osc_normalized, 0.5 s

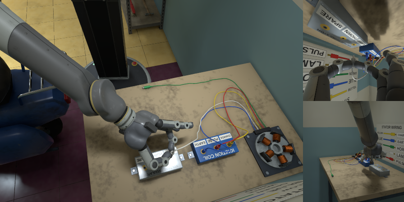R 698 298 102, 38 71 -60, -89 46 -3, 4, tips 0 -15 158, 30 94 176, 0 12 161, -30 102 174. Camera 824 208 674, -47 6 -88, 5 100 4

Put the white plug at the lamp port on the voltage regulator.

[0.043, 0.062, -0.104, 0.039, -0.006, -0.015, 1.00, 0.000, -0.034, 0.028, 0.000, -0.031, 0.012, 0.000, 0.047, 0.053, 0.000, -0.017, 0.012]
